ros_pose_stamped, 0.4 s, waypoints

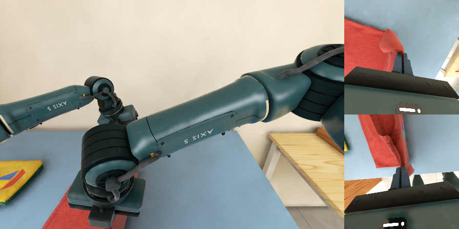R 319 129 989, 21 25 -95, 1 -97 -25, 2. L 583 143 982, 17 -28 -95, 1 -96 28, 3. Base. Head 0 28. Camera 121 0 1324, 88 0 -47, 0 -100 0
right_pose: {position: {x: 0.3194, y: 0.1286, z: 0.9887}, orientation: {x: -0.986, y: 0.008, z: -0.107, w: 0.126}}
right_gripper: {position: 0.0025}
left_pose: {position: {x: 0.5830, y: 0.1427, z: 0.9819}, orientation: {x: 0.986, y: 0.018, z: 0.084, w: 0.142}}
left_gripper: {position: 0.0026}
base: {forward: 0.0000, left: 0.0000, turn_left: 0.000}
head: {pan: 0.001, tilt: 0.489}

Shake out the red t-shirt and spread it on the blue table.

right_pose: {position: {x: 0.3198, y: 0.0853, z: 0.9508}, orientation: {x: -0.983, y: 0.013, z: -0.099, w: 0.156}}
right_gripper: {position: 0.0000}
left_pose: {position: {x: 0.5841, y: 0.1000, z: 0.9451}, orientation: {x: 0.991, y: 0.015, z: 0.083, w: 0.105}}
left_gripper: {position: 0.0004}
base: {forward: 0.0000, left: -0.0001, turn_left: 0.000}
